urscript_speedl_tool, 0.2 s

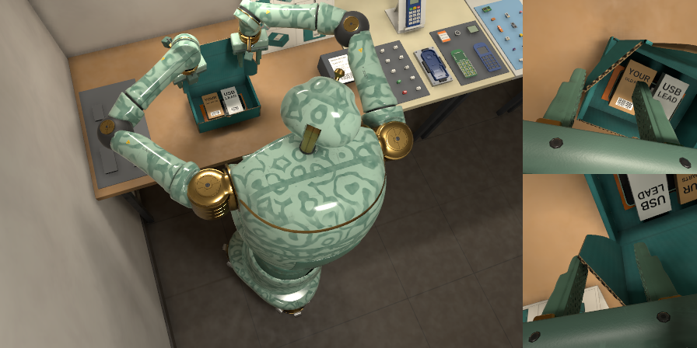R 7 1059 808, 1 100 -1, -98 0 -21, 48. L -194 1060 727, -13 97 22, 86 0 51, 48. Base. Camera 2046, 4 93 36, 100 -4 0

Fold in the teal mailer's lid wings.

speedl(in_tool([-0.009, -0.036, -0.004, 0.01, 0.00, -0.25]), a=5) # right
rq_move(93) # right
speedl(in_tool([0.011, -0.039, -0.001, -0.09, 0.02, 0.23]), a=5) # left
rq_move(93) # left
set_base([0.000, 0.000, 0.00])
